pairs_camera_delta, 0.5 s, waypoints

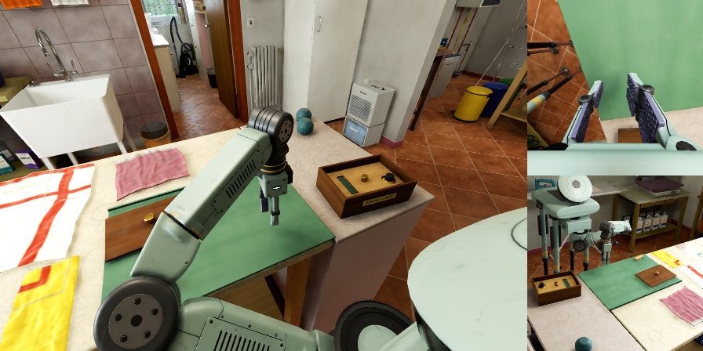R 21 95 615, 3 78 62, -24 -60 76, 39. Base. Camera 567, -3 -78 -62

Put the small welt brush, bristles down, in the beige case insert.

position x=-170 y=+80 z=-62 rotation rx=-0.6 ry=-14.3 rz=-11.1 | base forward=+0 left=+0 turn_left=+0.0
